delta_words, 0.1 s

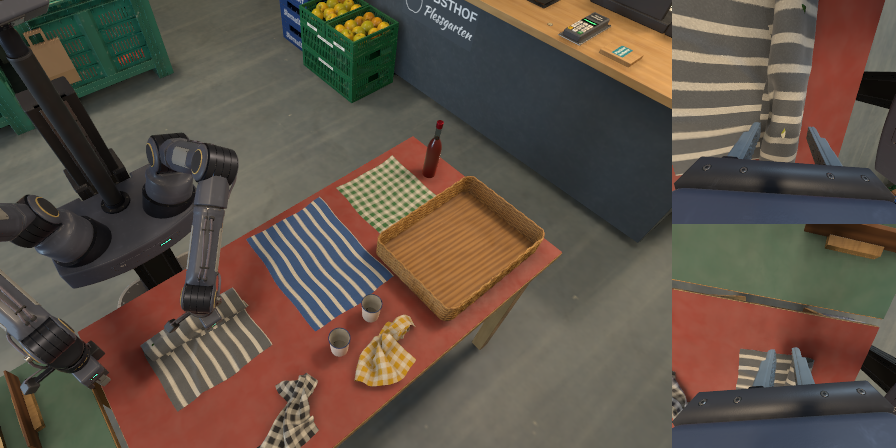R -565 1044 330, 0 100 1, -80 0 60, 22. L -375 1139 535, -21 94 27, -58 -34 74, 66. Base. Camera 1216, -1 80 59, 100 1 0

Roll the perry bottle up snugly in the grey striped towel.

R right 0 L right 3 up 4 away 6 tipnear 7 tipright 5 B500500500
